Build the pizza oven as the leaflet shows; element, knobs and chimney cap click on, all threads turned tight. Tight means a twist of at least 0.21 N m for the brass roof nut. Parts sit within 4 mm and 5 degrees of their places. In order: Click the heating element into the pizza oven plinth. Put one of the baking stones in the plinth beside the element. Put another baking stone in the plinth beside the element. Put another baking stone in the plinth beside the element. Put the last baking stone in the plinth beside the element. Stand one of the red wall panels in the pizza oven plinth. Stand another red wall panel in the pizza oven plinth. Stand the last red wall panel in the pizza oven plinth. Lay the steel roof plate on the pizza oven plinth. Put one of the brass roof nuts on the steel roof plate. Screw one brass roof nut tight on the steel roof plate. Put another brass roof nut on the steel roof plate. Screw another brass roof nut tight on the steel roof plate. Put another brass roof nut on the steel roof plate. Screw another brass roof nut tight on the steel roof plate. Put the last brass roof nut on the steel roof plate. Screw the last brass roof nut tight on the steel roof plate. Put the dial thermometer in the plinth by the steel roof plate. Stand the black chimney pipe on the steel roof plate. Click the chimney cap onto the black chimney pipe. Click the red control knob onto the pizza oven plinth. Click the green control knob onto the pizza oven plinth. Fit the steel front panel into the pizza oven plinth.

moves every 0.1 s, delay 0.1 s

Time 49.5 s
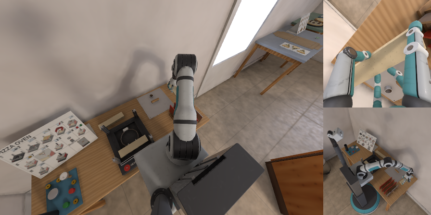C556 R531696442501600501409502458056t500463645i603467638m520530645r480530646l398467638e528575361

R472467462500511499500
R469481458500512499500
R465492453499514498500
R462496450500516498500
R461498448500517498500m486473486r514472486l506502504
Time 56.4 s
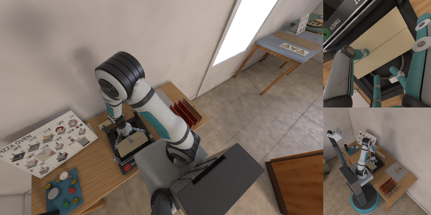C555 R440696320511598484446519582070t500457647i613464629m525535647r474535647l387463629e476544308

R537482529507519503500t500511500m494491500r506491500
R542490534509524503500t500511500m493491500r507491500
R543494534509525502500t500511500m493490500r507490500
R539494530508522502500t500506500m497495500r503496500
R529495523506515501500t500505500m497495500r503496500
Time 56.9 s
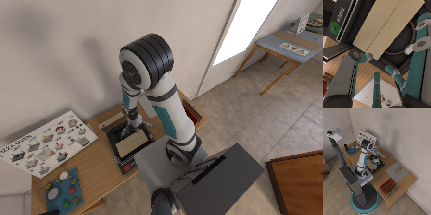C555 R458687335501600494478507597042t500472647i613464629m517524647r482524647l387463629e494535308

R520497515504509500500t500504499i500500501m498497499r502497499l501500500
R511499508t500510495i497501503m494492496r506492496l504501503
R504499504t500501500i500500501m499499500r502498500l500500499
R502499501501500499500t500498501l498499499
Rl498499499
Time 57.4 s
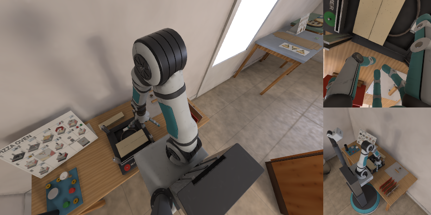C555 R467686343500600499494501600023t500482644i612464630m512516645r488517645l390464631e499533309

hold
Ri502499498
R501500500
R501505500i502499498e500505500
R501512500e500513500
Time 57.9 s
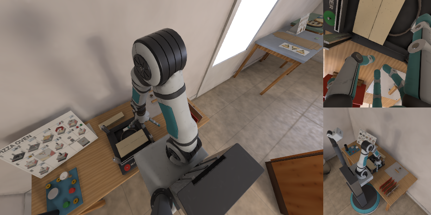C555 R467686343501600500494500600030t500478646i612463630m514518647r487519647l387463629e499533309

R501520500e500520501
R501524500e498523502
R501525500e498523503
R501521500e500521501
R502515500e504518496
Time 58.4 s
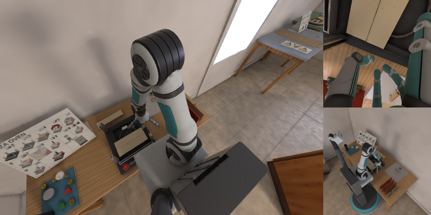C555 R467687343501600500494500600030t500477646i613463629m514518647r487519647l388463630e498534310

R502507499e505511495
hold
R501499500
hold
hold
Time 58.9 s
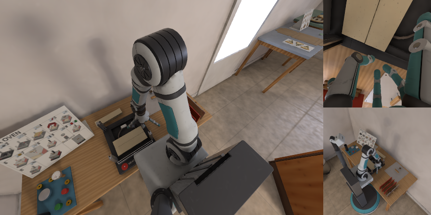C555 R467686343500600500494500600030t500477646i613463629m514518647r487519647l388463630e499533308

R501504500
R501508500
R500511500500500501500
R500512499
R498508498
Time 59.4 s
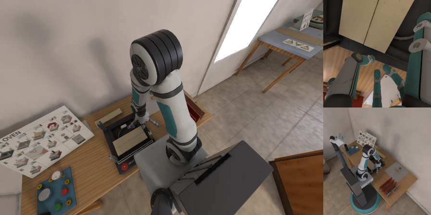C555 R467689343500600500494500600030t500477646i613463629m514518647r487519647l388463630e497535311

R496503497
R495500496
R495499495
R497499497
R499499499
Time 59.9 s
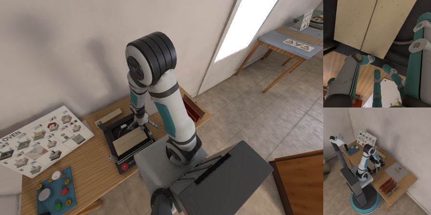C555 R464691341500600500494500600030t500477646i613463629m514518647r487519647l388463630e494536312

Rt500499500
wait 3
Rt500499501
R502497500
R503493501
R503486501
